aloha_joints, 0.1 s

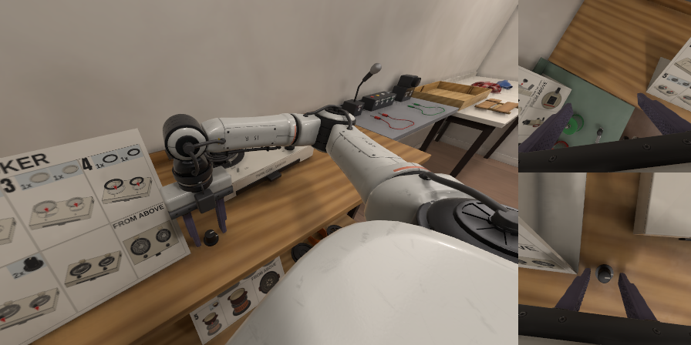R joints 84 48 -79 116 -91 97 81, 404 -191 28, 0 0 -100, -23 -97 0, 55. L joints -5 119 40 101 109 -100 46, 407 423 315, 34 17 -93, 35 -94 -4, 128. Torso joints 325. Base. Head -48 37. Camera 128 -65 427, 53 -59 -61, -74 -67 0
[-0.091, 2.070, 0.699, 1.770, 1.904, -1.747, 0.799, 1.00, 1.460, 0.837, -1.380, 2.021, -1.589, 1.701, 1.406, 0.43, 0.325, 0.000, 0.000, 0.000, -0.838, 0.652]

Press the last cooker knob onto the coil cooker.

[-0.091, 2.069, 0.699, 1.770, 1.904, -1.747, 0.800, 1.00, 1.447, 0.839, -1.387, 2.024, -1.606, 1.687, 1.405, 0.43, 0.325, 0.000, 0.000, 0.000, -0.838, 0.652]
